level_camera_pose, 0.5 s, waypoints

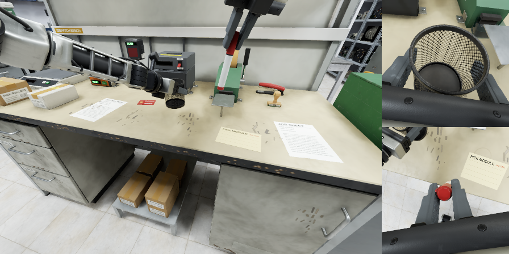R 96 37 404, -20 89 41, 97 14 18, 18. L -63 226 606, 45 47 76, 86 0 -51, 78. Camera 347, 0 56 83, 100 0 0
R524509351480589541597514518018 L484556401545547576586500449078

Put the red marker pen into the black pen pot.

R524509351480589541597514518000 L512554361571542557562500422068
